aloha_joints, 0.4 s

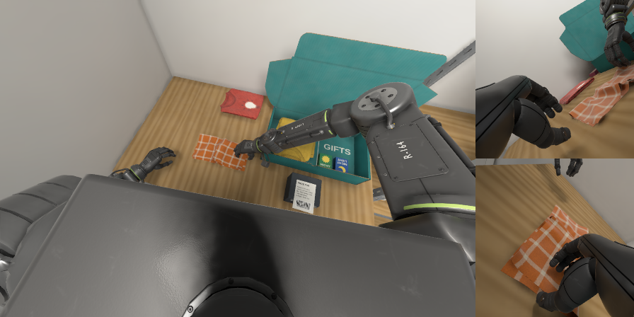R joints 81 9 -140 86 -5 -1 86, 412 38 830, 0 3 -100, 11 99 3, 39, tips 13 13 104, 17 65 105, 4 65 105, -11 66 103, -23 68 92. L joints -42 48 2 95 -5 37 43, 330 339 873, 55 -38 -74, -66 35 -67, 23, tips 13 -21 105, 18 -57 106, 3 -57 105, -11 -58 102, -24 -59 92. Torso joints 844. Base. Camera 111 13 1491, 40 7 -91, 18 -98 0
[-0.735, 0.841, 0.033, 1.654, -0.094, 0.645, 0.748, 0.29, 0.013, -0.021, 0.105, 0.018, -0.057, 0.106, 0.003, -0.057, 0.105, -0.011, -0.058, 0.102, -0.024, -0.059, 0.092, 1.415, 0.163, -2.440, 1.502, -0.082, -0.016, 1.510, 0.48, 0.013, 0.013, 0.104, 0.017, 0.065, 0.105, 0.004, 0.065, 0.105, -0.011, 0.066, 0.103, -0.023, 0.068, 0.092, 0.844, 0.000, 0.000, 0.000]

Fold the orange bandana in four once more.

[-0.734, 0.841, 0.033, 1.653, -0.094, 0.645, 0.748, 0.29, 0.012, -0.021, 0.105, 0.018, -0.057, 0.106, 0.003, -0.057, 0.105, -0.011, -0.058, 0.102, -0.023, -0.058, 0.092, 1.345, 0.182, -2.402, 1.450, -0.111, -0.003, 1.475, 0.49, 0.013, 0.013, 0.104, 0.017, 0.065, 0.105, 0.004, 0.064, 0.105, -0.011, 0.066, 0.102, -0.023, 0.067, 0.092, 0.844, 0.000, 0.000, 0.000]
